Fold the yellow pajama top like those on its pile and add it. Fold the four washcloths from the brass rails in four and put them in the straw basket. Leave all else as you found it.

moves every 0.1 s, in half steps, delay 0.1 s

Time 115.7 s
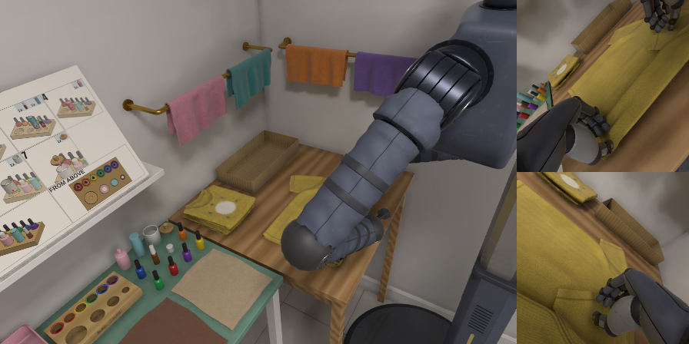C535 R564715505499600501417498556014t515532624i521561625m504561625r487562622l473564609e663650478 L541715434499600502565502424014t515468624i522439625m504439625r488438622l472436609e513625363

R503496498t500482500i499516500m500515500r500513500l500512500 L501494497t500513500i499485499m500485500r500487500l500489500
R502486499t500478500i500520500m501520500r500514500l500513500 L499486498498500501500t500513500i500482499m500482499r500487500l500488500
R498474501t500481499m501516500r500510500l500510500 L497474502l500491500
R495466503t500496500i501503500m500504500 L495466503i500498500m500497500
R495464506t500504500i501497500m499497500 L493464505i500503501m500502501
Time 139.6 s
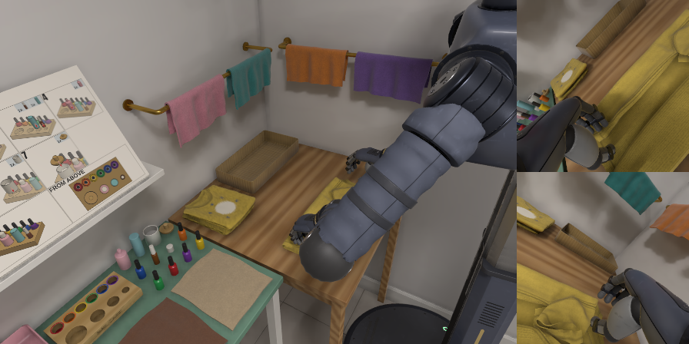C535 R570692502477594526437466570031t515524624i521570625m504570625r487570621l472572609e676638470 L525712446499600501566502425030t515476624i521431625m504431626r487430622l473428609e521627358

L500514500
L500508500
L500504500
Li501499500
Lm500499500
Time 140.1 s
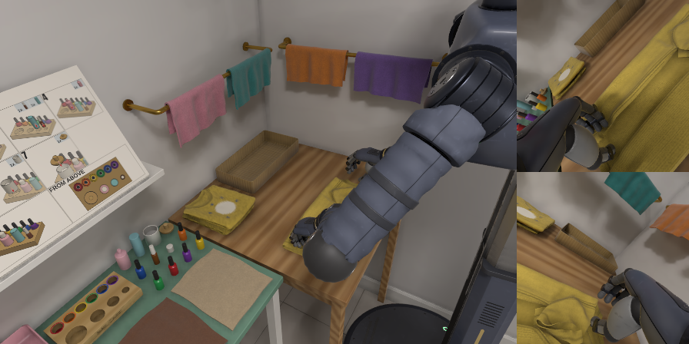C535 R570692502477594526437466570031t515524624i521570625m504570625r487570621l472572609e676638470 L525715447498600502566502425029t515476624i521431625m504431625r487430622l473428609e522628359

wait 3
L497502497r501500500
L495502491
L491502486m499499501
L487502483m499499501
L486502480i499499501
L485502478r499500499e491486486
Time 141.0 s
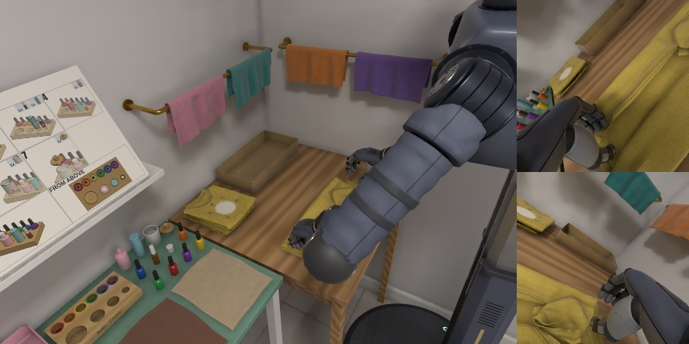C535 R570692502477594525437466570031t515524624i521570625m504570625r487570621l472572609e676638470 L523715445499600502566502425030t515476624i522431625m504430625r488430622l473428609e522627357

L483502477
L483504477
L484504476r500500501
L484502476i500500499
L484502476i500501499
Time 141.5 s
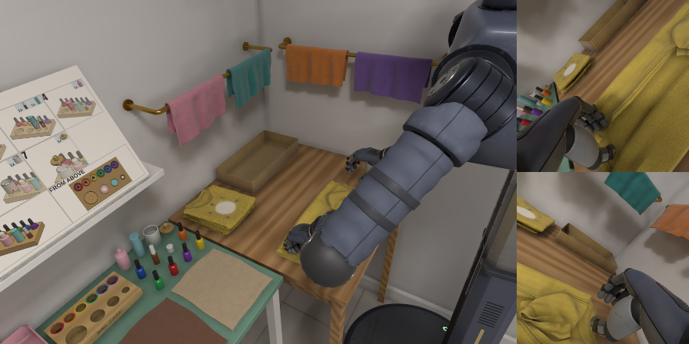C535 R570692502477594526437466570031t515524624i521570625m504570625r487570621l472572609e676638470 L520715440498600502566503424031t515476624i521430626m503430626r487430621l473428609e520624353

L484504476m501500500
L487504477
L488502481
L490502485
L491502488
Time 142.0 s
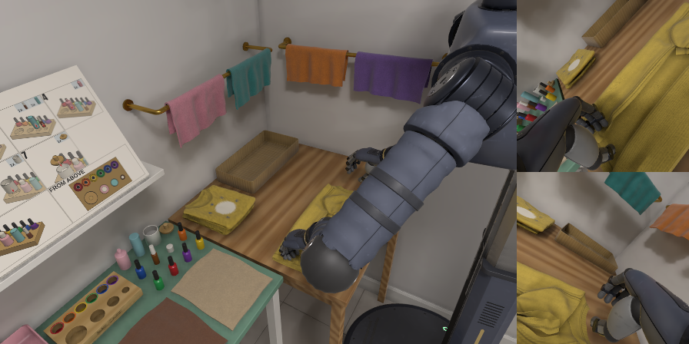C535 R570692502477594526437466570031t515524624i521570625m504570625r487570621l472572609e676638470 L516715434498600502566502425030t515476624i521431625m505430625r487430622l473428609e520622349

hold
Lm499500500
Li501500500r500499500
hold
Lt500505500i500495500m500494500r500494499l500495500
L499492498t500510500i500488500m500487500r500488499l500490500
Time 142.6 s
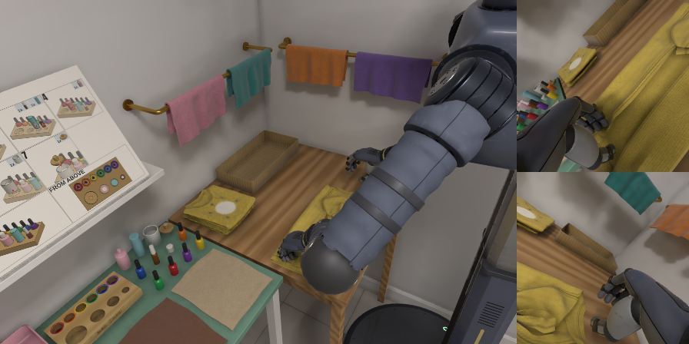C535 R570692502477594526437466570031t515524624i521570625m504570625r487570621l472572609e676638470 L515715433499600502566502425030t515476624i521431625m504431625r487430622l473428609e520621348

L499482498i500487500m500487500r500487499
L500470500i500492500r500494500l500496500
L501460502500502500500i499500500m500500501r500500501e485476493
L504456505500508500500m500503500r500503501
L506458504499514498500i500502500
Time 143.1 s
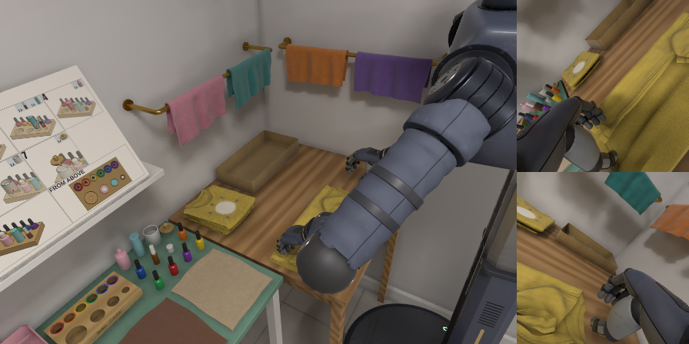C535 R570692502477594526437466570031t515524624i521570625m504570625r487570621l472572609e676638470 L515708433498600502565502424052t515486624i521419625m504418626r487418621l473418609e518618346

L508462505499522498500
L511462507498526501500
L520464507498530501500
L524466508499530498500
L529470508499530498500
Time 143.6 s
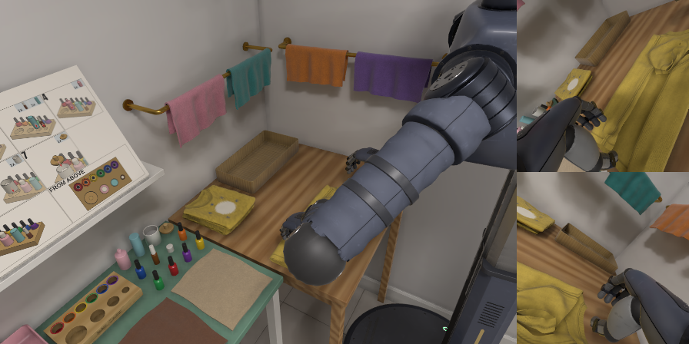C535 R570692502477594526437466570031t515524624i521570625m504570625r487570621l472572609e676638470 L518699434499600501549501413050t515486624i521420625m504420625r487420622l473418609e513610345

L531474510499528498500
L534478511499526498500
L532482511500524500500e481482518
L527488509500520500500e483484517
L519492506500514500500e490490512
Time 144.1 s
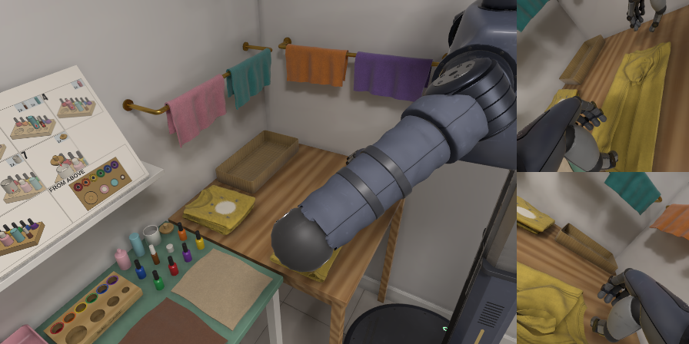C535 R570692502477594526437466570031t515524624i521570625m504570625r487570621l472572609e676638470 L526692437500600501526501403050t515486624i521420625m504420625r487420622l473418609e509604347

L510498503e496498506
L503500501499502498500e499500503
L500500500
hold
hold
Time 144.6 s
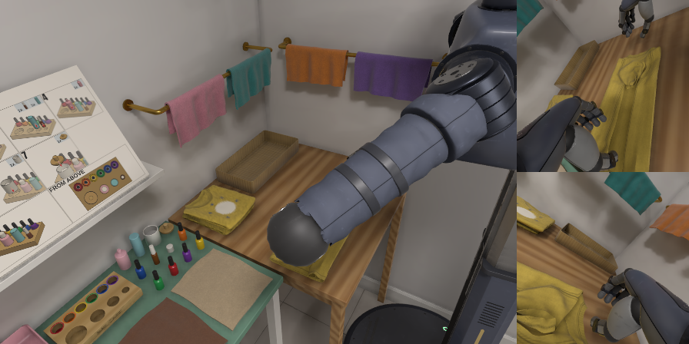C535 R570692502477594526437466570031t515524624i521570625m504570625r487570621l472572609e676638470 L529691438500600500519500402050t515486624i521420625m504420625r487420622l473418609e508603348

R499500503499502498500
R500504504499502496500
R498510507497502493500
R495516510496504489500
R492518514494504483500
R494522513492502478500
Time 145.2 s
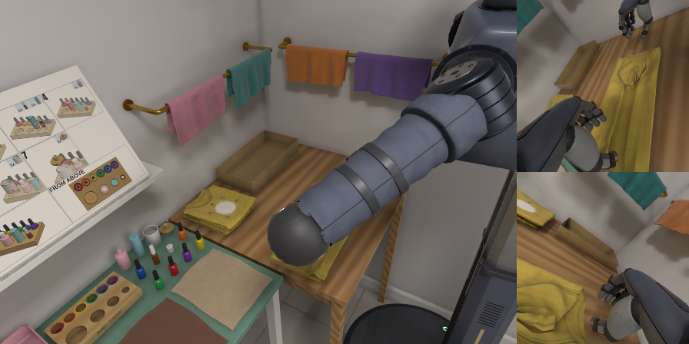C535 R569694503482595524437470572031t515524624i521570625m504570625r487570621l472572609e673639471 L529691438500600500519500402050t515486624i521420625m504420625r487420622l473418609e508603348

R491526510489500472500
R489528506486494469500e454524513
R489528504481488467500e450522515
R490524502480482465500e449522519
R489520500478474464500e449520524
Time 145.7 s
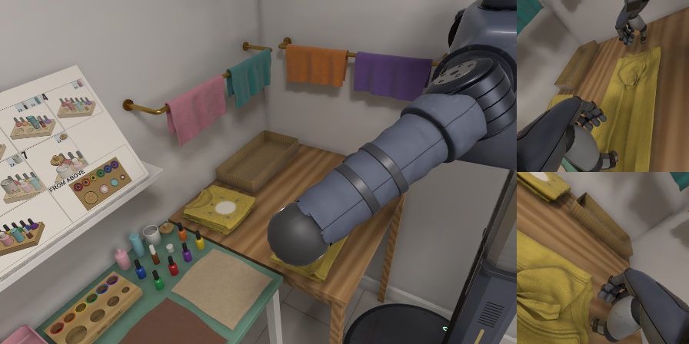C535 R568701505507599513430496571031t515524624i521570625m504570625r487570621l472572609e662645474 L529691438500600500519500402050t515486624i521420625m504420625r487420622l473418609e508603348

R490514502477464466500e450518525
R489506504478458470500e453514528
R490500508477452474500e456510530
R489494511478446481500e458508531
R486488514478444487500e461506532
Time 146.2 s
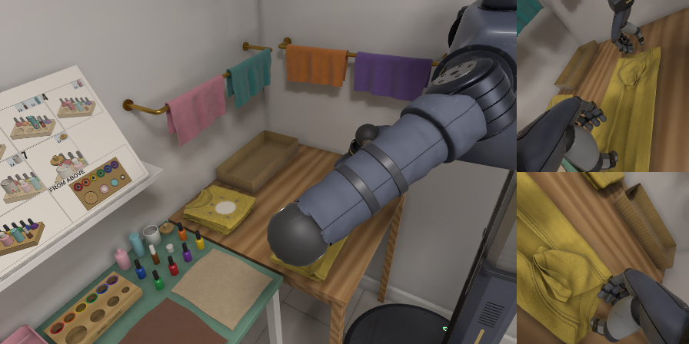C535 R566704505532595502416528547031t515524624i521570625m504570625r487570621l472572609e649649481 L529691438500600500519500402050t515486624i521420625m504420625r487420622l473418609e508603348

R484482515478442491500e463504531
R482476515478440498500e463502531
R480472514478440504500e464500531
R476468516478440510500e466500528
R475464514480442516500e468498527
